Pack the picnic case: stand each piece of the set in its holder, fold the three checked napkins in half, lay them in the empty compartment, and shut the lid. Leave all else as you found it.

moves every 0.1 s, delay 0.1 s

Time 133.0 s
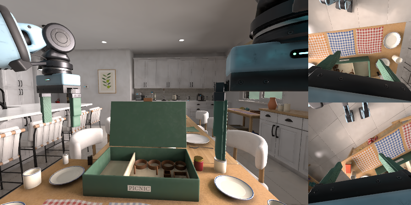C505 R533527284500600499408501540110e582508237 L433527336500600500408500540110e395499275 E523504

hold
E498510
E493534
E487561
E484575
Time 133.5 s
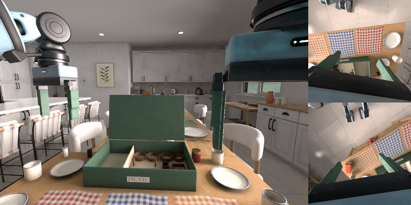C509 R532525284500600499408501538110e582506238 L431525335500600500408500538110e395497272 E522509

E485568
hold
hold
hold
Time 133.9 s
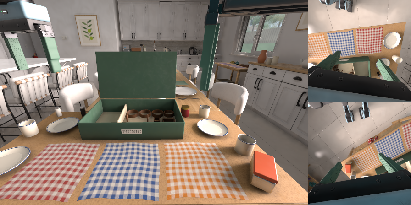C525 R528519284500600499406501533110e581499242 L425518329500600500405500533110e392490265 E519524

hold
hold
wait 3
R501500500500501500500
R503500501500504501500
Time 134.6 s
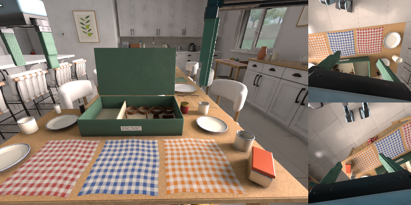C525 R528518284500600499406501533110e581499242 L424518329500600500405500532110e392490265 E519525

R506501503500507502500
R510501504500510503500
R513502504500512505500e513508501
R515502505500515506500e516511500
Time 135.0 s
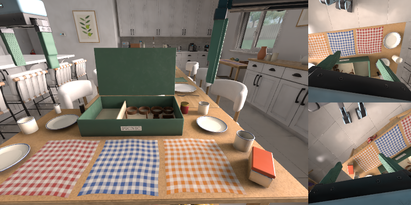C525 R531519286497600499410497544110e584500241 L424518329500600500405500532110e392490265 E519525

R518503506499519506500e517510498
R520503506498522506500e519510496
R524505507498524507500e522513495
R527506507497527508500e524516494
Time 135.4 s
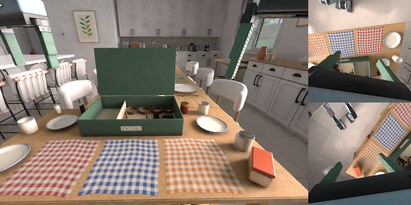C525 R540520288487599500428491569110e592505241 L425518329500600500405500532110e392490265 E519525

R529508507496529509500e525517492
R531508507496531509500e526518490
R533510506495533510500e527520489
R535511505493534510500e527521486
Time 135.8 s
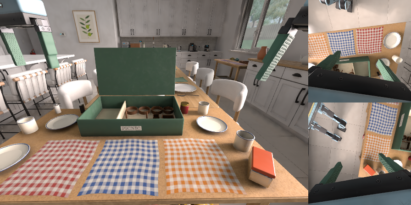C525 R553523291475597504469488594110e603512237 L424518329500600500405500532110e392490265 E519525

R537512504492535510500e525521486
R537513503491537511500e525522483
R538515501490537511500e524521481
R540516500489537511500e523522479
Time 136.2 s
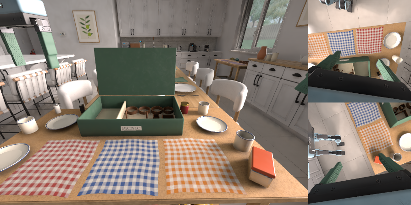C525 R569529293463592509525501597110e614521230 L424518329500600500405500532110e392490265 E519525

R539517498489537511500e521521479
R539518496488537510500e520523475
R538518494488536510500e517519477
R537518493488535511500e516520474
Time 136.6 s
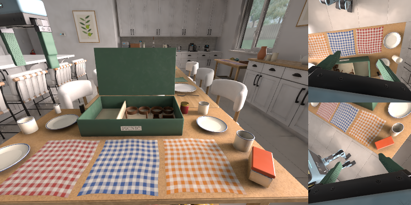C525 R587537291456588517571523566110e624531221 L424518329500600500405500532110e392490265 E519525

R535517492488534511500e514519474
R534516490488533510500e512516474
R532517489488531510500e510514475 Le500501500
R530516489489529509500e508513476
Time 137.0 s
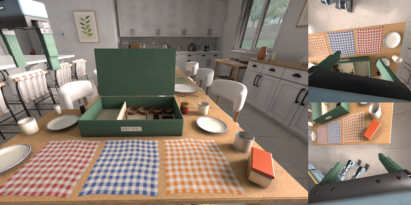C525 R602546288453584526588544517110e630540210 L425519329500600500405500532110e392490265 E519525

R528514489490527509500e507513478
R524512488491524508500
R521512488491521507500
R519510490493519506500
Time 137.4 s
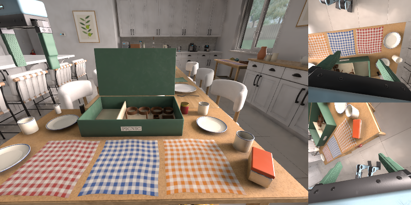C525 R615552281453582532578555471110e633545197 L425519329500600500405500532110e392490265 E519525

R516509492494516505500
R513507492495513504500
R510505494496510504500
R507503496497507503500
